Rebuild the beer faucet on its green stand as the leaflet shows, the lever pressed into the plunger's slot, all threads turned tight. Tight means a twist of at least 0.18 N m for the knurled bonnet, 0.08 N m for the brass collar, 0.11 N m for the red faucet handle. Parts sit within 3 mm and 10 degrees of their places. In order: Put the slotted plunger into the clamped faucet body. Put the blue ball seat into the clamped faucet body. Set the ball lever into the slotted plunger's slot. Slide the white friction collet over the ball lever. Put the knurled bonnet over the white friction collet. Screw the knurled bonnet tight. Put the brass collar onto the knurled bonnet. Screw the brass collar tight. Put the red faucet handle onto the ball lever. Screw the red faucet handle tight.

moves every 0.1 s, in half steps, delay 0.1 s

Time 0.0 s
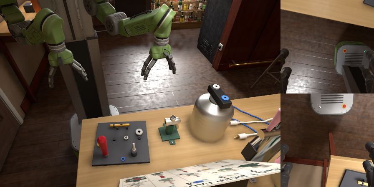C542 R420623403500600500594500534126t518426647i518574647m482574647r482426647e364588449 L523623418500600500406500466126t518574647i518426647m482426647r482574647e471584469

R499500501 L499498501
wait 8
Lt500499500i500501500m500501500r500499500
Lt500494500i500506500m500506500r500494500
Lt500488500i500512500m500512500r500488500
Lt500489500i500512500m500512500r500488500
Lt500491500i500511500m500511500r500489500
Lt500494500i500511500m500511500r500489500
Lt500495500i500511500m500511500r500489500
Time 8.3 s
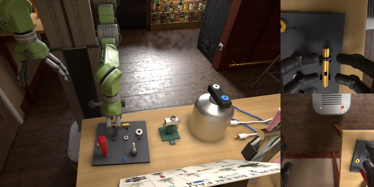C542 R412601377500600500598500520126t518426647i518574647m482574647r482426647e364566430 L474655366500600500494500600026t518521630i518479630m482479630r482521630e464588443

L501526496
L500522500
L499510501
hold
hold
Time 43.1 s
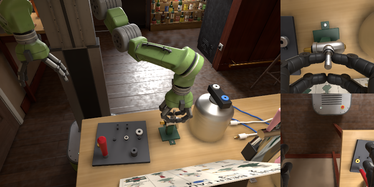C542 R413601377500600500598500520126t518426647i518574647m482574647r482426647e364566430 L534634356498600500600502503008t518513630i518489631m482492630r482507630e487579416

L464432492t500508500m500488500r500512501
L431446484500500500500t500504500m500492501
L405482477i500498500m500496501r500504501
L392520477499500499500
L395550479
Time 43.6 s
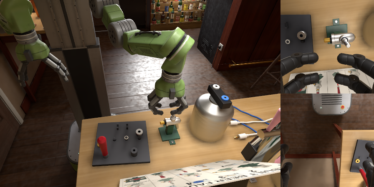C542 R413601377500600500598500520126t518426647i518574647m482574647r482426647e364566430 L521620353499600500600501503028t518522630i518479631m482480630r482520630e482575417

L403568483499500501500
L411578486
L417580488497500500500
L430572491496500499500
L444560493
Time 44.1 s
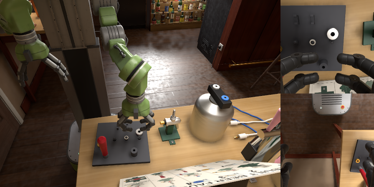C542 R413601377500600500598500520126t518426647i518574647m482574647r482426647e364566430 L495639348500600499600500504027t518522630i518479631m482479631r482521630e471582422

L463542497
L477526499
L489512501
hold
hold
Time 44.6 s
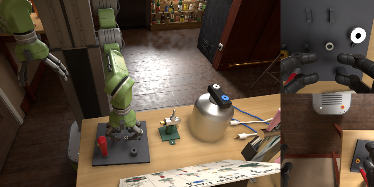C542 R412601377500600500598500520126t518426647i518574647m482574647r482426647e364566430 L486649346500600498600500504027t518522630i518479631m482479631r482521630e468585423

hold
L503510503
L504524504
L504532504497500500500
L503534503
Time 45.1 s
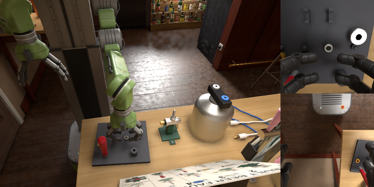C542 R412601377500600500598500520126t518426647i518574647m482574647r482426647e364566430 L486652347500600498600500504027t518522630i518479631m482479631r482521630e469586423

L503532503
L500524503
L499512501
hold
hold
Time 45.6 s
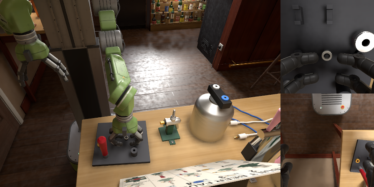C542 R413601377500600500598500520126t518426647i518574647m482574647r482426647e364566430 L487659347500600496600500504027t518522630i518479631m482479631r482521630e469587423

Lt500495500i500503500m500503500r500497500
Lt500493500i500505500m500505500r500495500
Li500505500m500505500
Li500505500m500505500r500495500
Lt500498500i500505500m500505500r500495500
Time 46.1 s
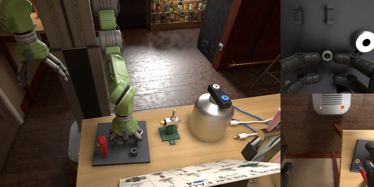C542 R412601377500600500598500520126t518426647i518574647m482574647r482426647e364566430 L487659347500600496600500504016t518515630i518483631m482484631r482517630e469588423

Lt500498500i500505500m500505500r500495500
Lt500497500i500505500m500505500r500495500
Lt500501500i500501500m500505500r500495500
Li500500499m500505500r500495500
Li500500499m500505500r500495500
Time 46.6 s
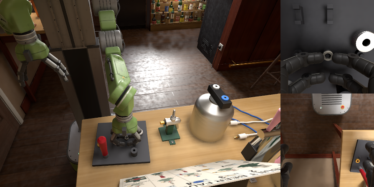C542 R412601377500600500598500520126t518426647i518574647m482574647r482426647e364566430 L487659347500600496600500504011t518514631i518487631m482491631r482510631e469587423

Lt500499500i500501500m500502500r500498500
Lt500497499i500505498m500503498r500497498
Lt500497500i500502500m500503499r500497499
Li500502499m500502499r500498499
Lt500496498i500505497m500505497r500495497
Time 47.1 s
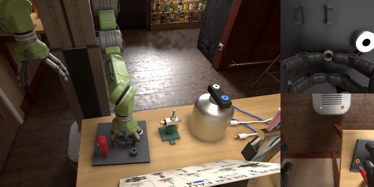C542 R412601377500600500598500520126t518426647i518574647m482574647r482426647e364566430 L487659347500600496600500504011t518514631i518487631m482494631r482507631e469587423

Li500506497m500506497
Lt500495498i500507497r500494497
L499492501m500506497
L499484501
L500474503
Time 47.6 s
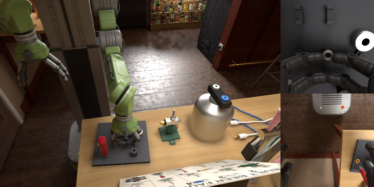C542 R412601377500600500598500520126t518426647i518574647m482574647r482426647e364566430 L487658347500600496600500504010t518513632i518487631m482494630r482506630e469587424

L500466503
L500464500
L499472501
L499484501
hold
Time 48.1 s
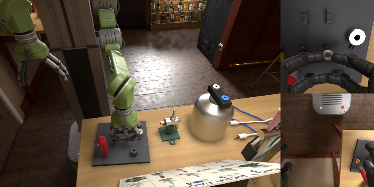C542 R412601377500600500598500520126t518426647i518574647m482574647r482426647e364566430 L487651347500600496600500504010t518513632i518487631m482494630r482506630e469586424

hold
L500498503
hold
L503490503
L510478504
L529464507
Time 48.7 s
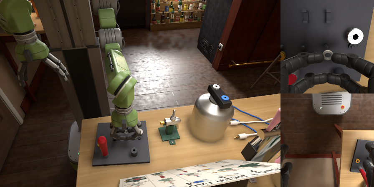C542 R412601377500600500598500520126t518426647i518574647m482574647r482426647e364566430 L487649347500600496600500503010t518513632i518487631m482494630r482506630e469586424

L546452511
L565440515e518490495
L579430516e523488489
L586428517500500497500
L590430519
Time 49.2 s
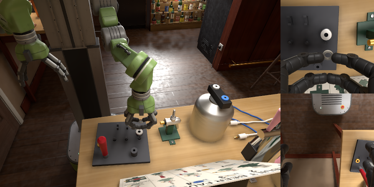C542 R412601377500600500598500520126t518426647i518574647m482574647r482426647e364566430 L504634350500600495600500504010t518513632i518487631m482494630r482506630e473583423

L592436520
L592442520
L583458518
L570474514500500497500
L549488511
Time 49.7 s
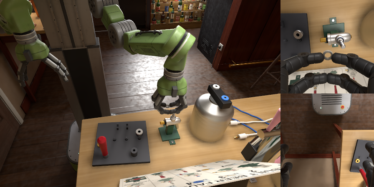C542 R413601377500600500598500520126t518426647i518574647m482574647r482426647e364566430 L528619354501600495600499504010t518513632i518487631m482494630r482506630e483576418

L529494507
L512498505
hold
hold
hold
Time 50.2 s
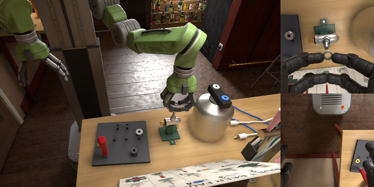C542 R413601377500600500598500520126t518426647i518574647m482574647r482426647e364566430 L534618356502600496600498504010t518513632i518487631m482494630r482506630e487575417

hold
hold
L497500500
hold
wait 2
L499506501
